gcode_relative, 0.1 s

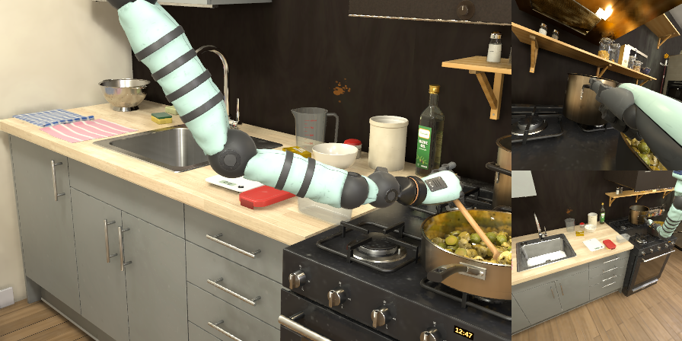R 692 -43 1033, 61 41 -68, 79 -21 58, 0, tips 65 95 79, 22 46 56, 5 45 54, -12 42 50, -28 43 51. Base. Camera -106 -1257 1530, 25 92 -30, 96 -27 0

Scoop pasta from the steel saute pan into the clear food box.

G91 G1 X0.5 Y-4.4 Z-3.0 A-0.7 B-0.1 C-0.1 S0.0
